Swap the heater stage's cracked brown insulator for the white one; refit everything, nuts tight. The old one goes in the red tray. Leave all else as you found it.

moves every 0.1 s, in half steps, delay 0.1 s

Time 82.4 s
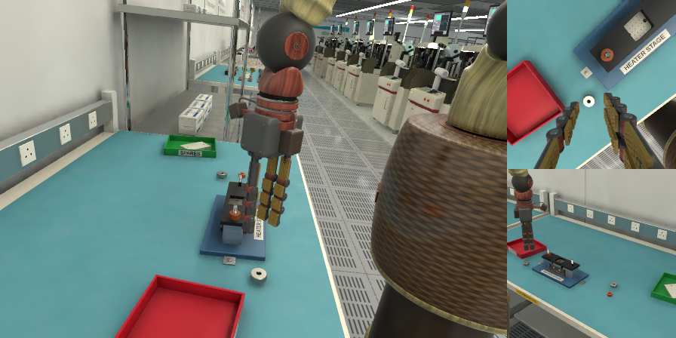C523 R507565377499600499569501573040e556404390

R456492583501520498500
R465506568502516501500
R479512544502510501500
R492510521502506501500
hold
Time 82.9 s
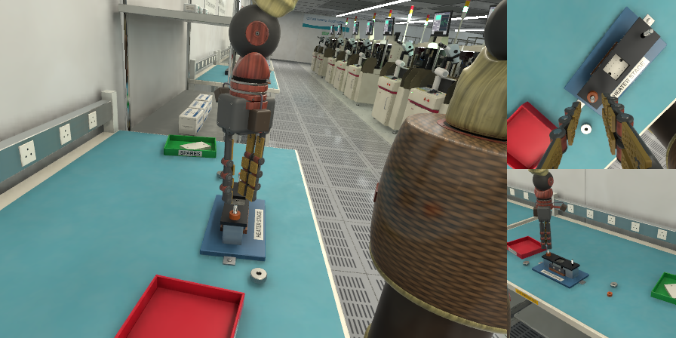C523 R498567391501600499578500563034e551406399

hold
R503496502
hold
hold
hold
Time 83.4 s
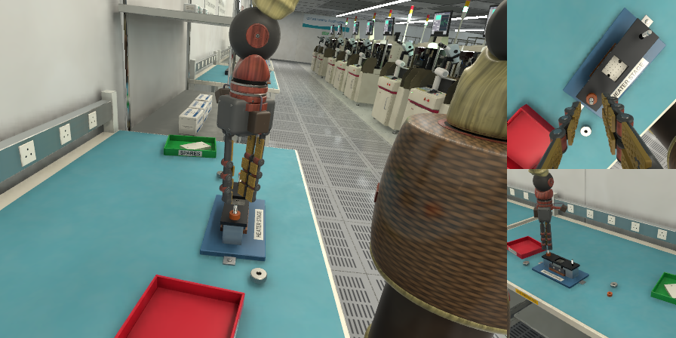C523 R498567392500600499578500563034e551406399

hold
R502496504
hold
hold
hold
R502508501
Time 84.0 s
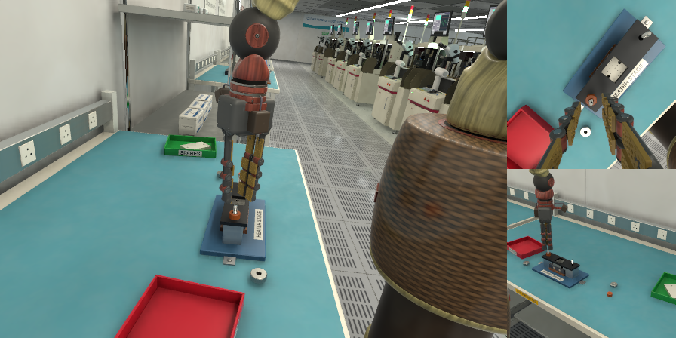C523 R498567392500600499578500563034e551406399

R502522501
R502534501
R502536501500502500482
R502528501
R503516502
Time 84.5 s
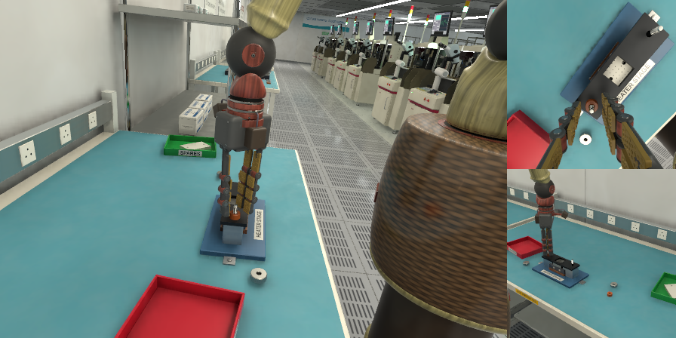C523 R498575392501600500578500562034e546412398

R503504502
hold
hold
R504498500500500500494
hold
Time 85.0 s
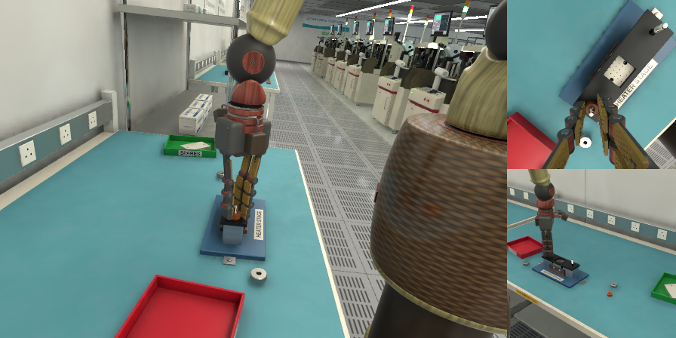C523 R498576392500600499578500562019e545413398

hold
hold
R503486502
R503472502
R503462502
R503458502
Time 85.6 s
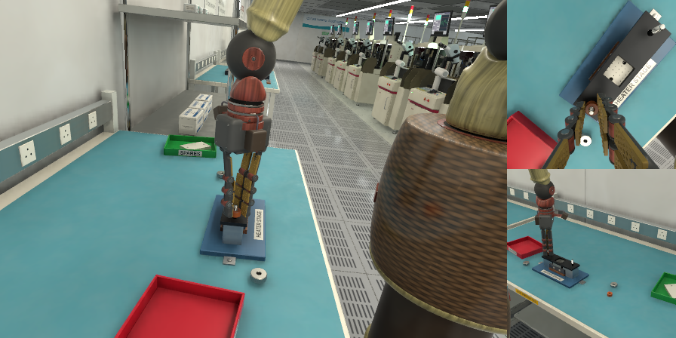C523 R498573392500600499578500562019e548410399

R503456499
R498458496
R479466481500504500500
R458480462500506500500
R436490442500508500500
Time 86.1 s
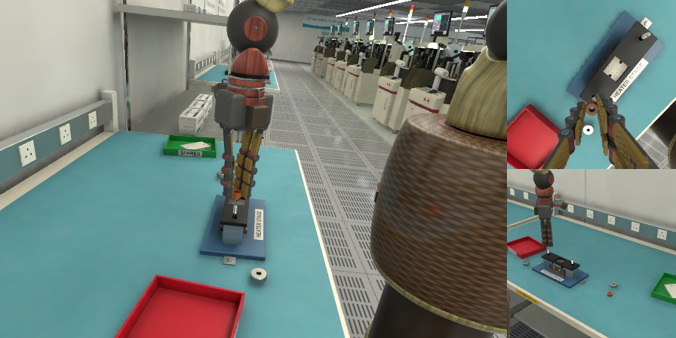C523 R495563389500600500579500561019e550406397

R422494432500510500500
R418498430500510500500
R419496428499510502500
R421496429498510503500
R422496432498510503500
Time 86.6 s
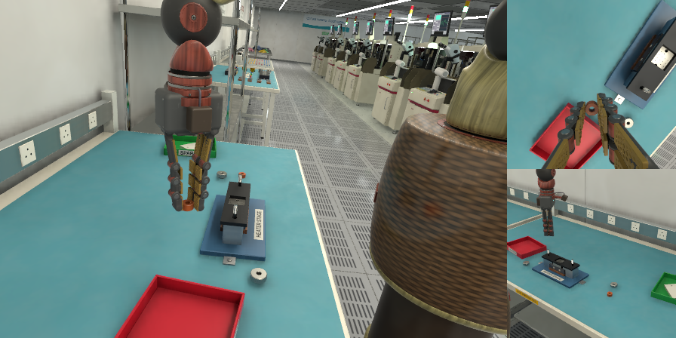C523 R473563370501600501585499553019e540416386

R423502430499510502500
R420510431499510502500
R422524432498510503500
R428536437496512502500
R450560455498512503500
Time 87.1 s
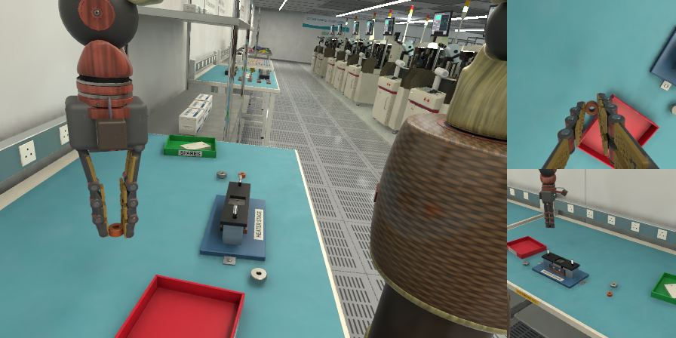C523 R451568351501600501589499545019e527434376

R473578475498510503500
R492584491498510503500
R500572500499508502500
R505552503499504502500
R505530503
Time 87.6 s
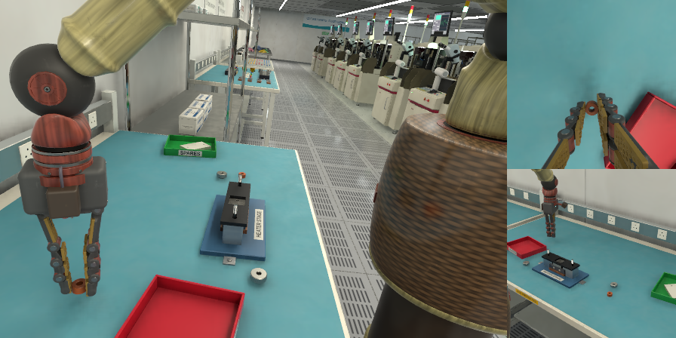C523 R444588345501600500593499537019e521452373

R503516502
R503512502
R502506501
hold
hold
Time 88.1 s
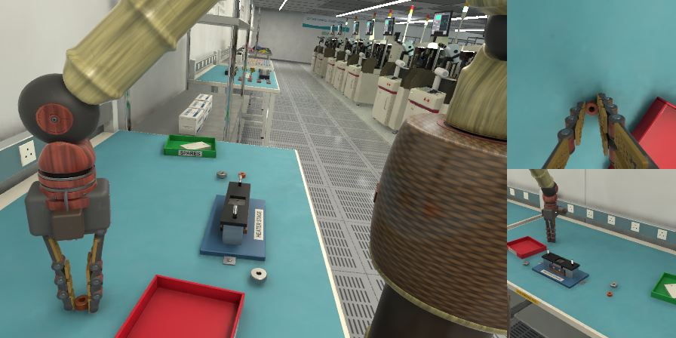C523 R444593345500600500593500537019e521454372

hold
hold
hold
R505496503
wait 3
R504496500500500500513
hold
hold
R502496501
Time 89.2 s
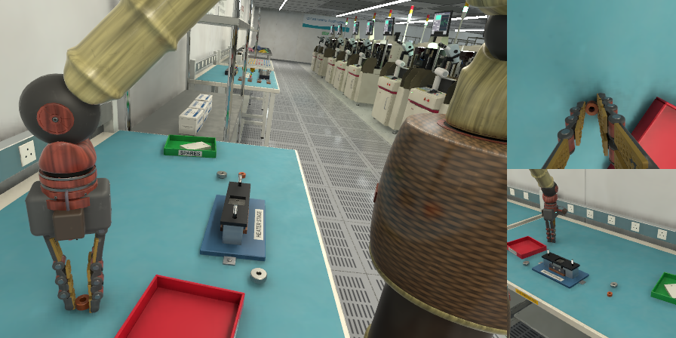C523 R445593345500600500593500537019e521454372

hold
hold
hold
hold
R503488502
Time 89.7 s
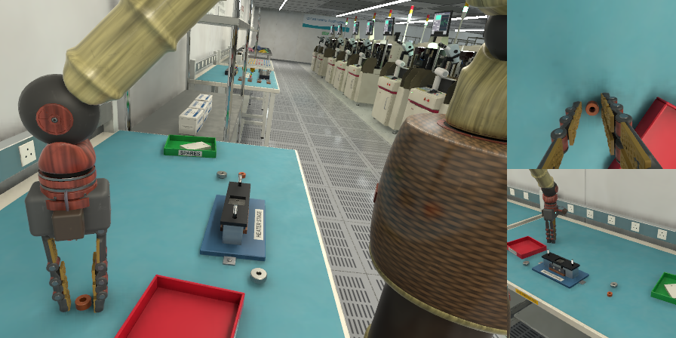C523 R445593345500600500593500537032e521454372

R503478502500502500500
R505456503500504500500
R511434509500506500500
R521418524500510500500
R536416542500512500500
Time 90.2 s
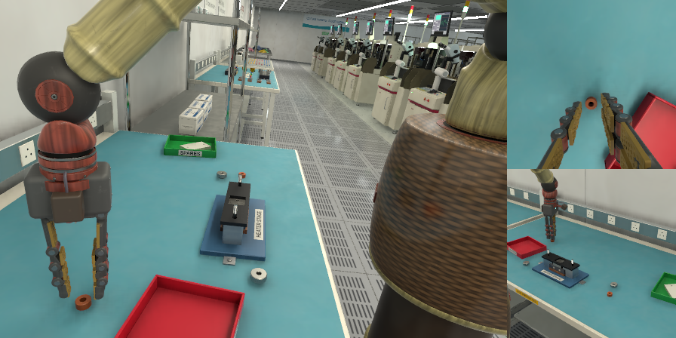C523 R446582347500600500594500533032e524442375

R549426556500512500500
R558442568500514500500
R564460574501514498534
R566472578501512498500
R568482579501510498500
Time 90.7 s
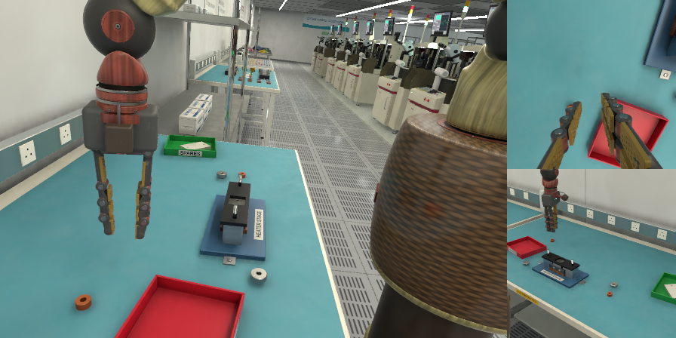C523 R460567364499600499598501521032e535422385

R568488581501510498500
R570492582501510498500
R570496582501510498500
R569496580501510498500
R569498580501510498500
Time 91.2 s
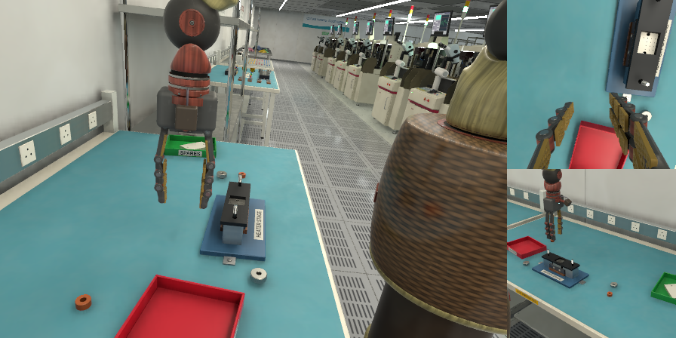C523 R479565386499600499599501512066e544411397

R568498581501510498500
R568500581501510498500
R564512574501510498500
R553530561503510499500
R535538539503510499500
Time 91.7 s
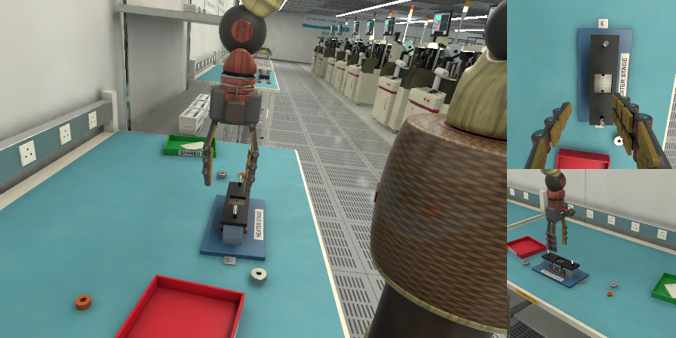C523 R496567407500600499600500502066e549408408

R515534518
R506520506501502498500
R503506502500502500500
hold
hold
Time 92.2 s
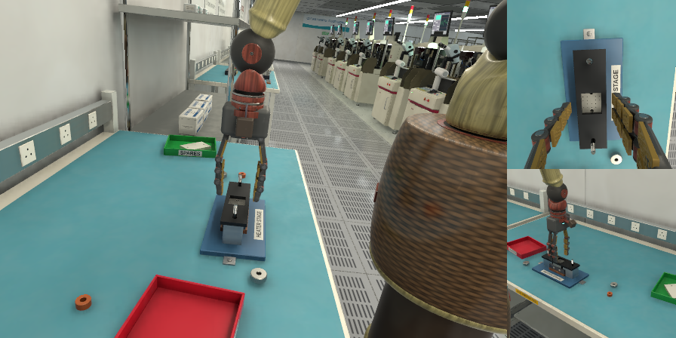C523 R499574410500600500600500498066e547411409

hold
hold
hold
R498498499
hold
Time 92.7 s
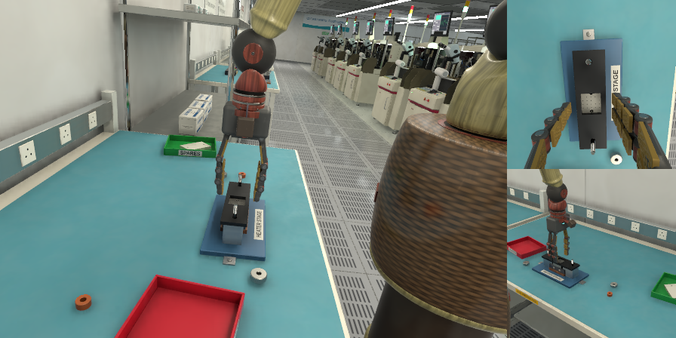C523 R499574410500600500600500498066e547411409

hold
R504496500
hold
hold
R502506501
